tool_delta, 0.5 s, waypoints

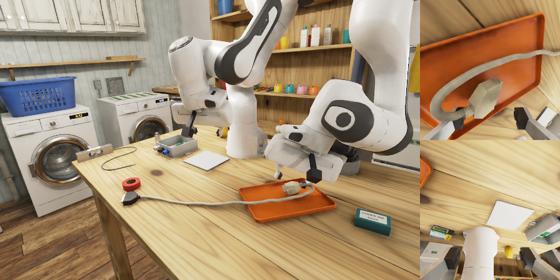R -26 219 711, 16 94 30, -89 1 45, 80. L 209 332 569, -39 92 3, -91 -40 9, 64. Camera 383, -2 33 94, 100 7 0

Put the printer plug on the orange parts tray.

R500500500 L491500446500500500515
